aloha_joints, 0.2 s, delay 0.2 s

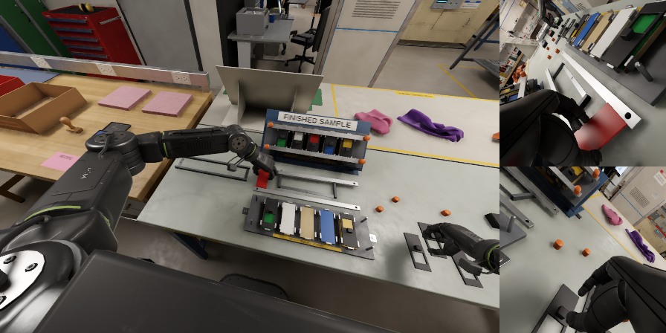R joints 98 112 -119 126 59 -39 25, 353 -440 932, 0 0 -100, 100 1 0, 14, tips 13 21 104, 13 58 105, 6 36 62, -8 34 55, -18 33 50. L joints 70 38 -88 97 89 -48 -43, 495 46 905, 17 1 -99, 5 100 2, 35, tips 13 -15 104, 20 -63 105, 5 -63 105, -8 -34 52, -18 -33 47. Torso joints 764. Base. Camera 126 15 1427, 60 14 -79, 22 -97 0
[1.216, 0.662, -1.534, 1.696, 1.546, -0.830, -0.758, 0.44, 0.013, -0.015, 0.104, 0.020, -0.063, 0.105, 0.005, -0.063, 0.105, -0.008, -0.034, 0.052, -0.018, -0.033, 0.047, 1.703, 1.959, -2.080, 2.195, 1.029, -0.682, 0.434, 0.17, 0.013, 0.021, 0.104, 0.013, 0.058, 0.105, 0.006, 0.036, 0.062, -0.008, 0.034, 0.055, -0.018, 0.033, 0.050, 0.764, 0.000, 0.000, 0.000]

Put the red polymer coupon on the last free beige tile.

[1.242, 0.672, -1.519, 1.722, 1.556, -0.858, -0.737, 0.25, 0.014, -0.030, 0.101, 0.019, -0.055, 0.104, 0.005, -0.053, 0.102, -0.008, -0.034, 0.050, -0.017, -0.033, 0.045, 1.703, 1.959, -2.080, 2.195, 1.029, -0.682, 0.434, 0.16, 0.013, 0.021, 0.104, 0.012, 0.057, 0.105, 0.005, 0.037, 0.062, -0.008, 0.034, 0.054, -0.018, 0.033, 0.050, 0.764, 0.000, 0.000, 0.000]
